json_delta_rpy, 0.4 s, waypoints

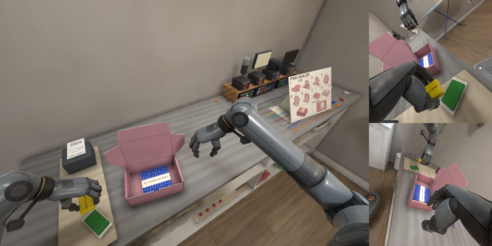R 472 -208 1002, -1 0 -100, 36 93 0, 39, tips 16 19 124, 26 75 125, 6 75 125, -15 75 121. L 453 233 912, 0 0 -100, -24 97 0, 40, tips 17 -17 123, 26 -73 125, 6 -73 124, -15 -73 121. Base. Camera 132 -24 1476, 73 -22 -65, -29 -96 0

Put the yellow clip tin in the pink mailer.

{"right": {"position": {"x": -0.2, "y": -0.7, "z": -0.1}, "rotation": {"roll": 0.1, "pitch": 0.0, "yaw": 0.0}, "thumb": {"thumb_x": 0.1, "thumb_y": -0.2, "thumb_z": 0.0}, "index": {"index_x": -0.3, "index_y": 0.1, "index_z": 0.0}, "middle": {"middle_x": 0.0, "middle_y": -0.3, "middle_z": -0.1}, "ring": {"ring_x": 0.2, "ring_y": -0.8, "ring_z": -0.1}}, "left": {"position": {"x": 48.3, "y": -93.1, "z": 6.4}, "rotation": {"roll": -0.2, "pitch": -0.6, "yaw": -6.6}, "grip": 0.26, "thumb": {"thumb_x": 1.1, "thumb_y": -17.0, "thumb_z": -2.9}, "index": {"index_x": -1.0, "index_y": 10.6, "index_z": -2.0}, "middle": {"middle_x": 0.0, "middle_y": 5.3, "middle_z": -1.2}, "ring": {"ring_x": 0.0, "ring_y": 2.3, "ring_z": -0.5}}}
